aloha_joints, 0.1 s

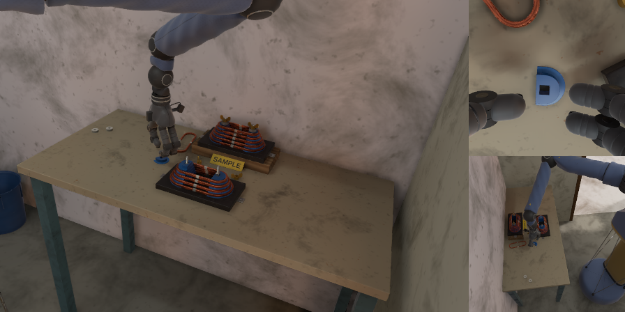R joints 88 58 -118 103 -61 -8 -86, 669 -437 43, 0 0 -100, -77 -63 0, 38, tips 0 -31 159, 15 29 160, -15 29 160. Torso joints 840. Base. Camera -435 -689 702, 86 0 -51, 5 -99 9
[1.531, 1.006, -2.061, 1.798, -1.058, -0.142, -1.495, 0.25, 0.000, -0.031, 0.159, 0.015, 0.029, 0.160, -0.015, 0.029, 0.160, 0.840, 0.000, 0.000, 0.000]

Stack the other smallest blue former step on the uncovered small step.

[1.527, 1.005, -2.061, 1.796, -1.053, -0.145, -1.499, 0.24, 0.000, -0.030, 0.159, 0.015, 0.028, 0.160, -0.015, 0.029, 0.160, 0.840, 0.000, 0.000, 0.000]
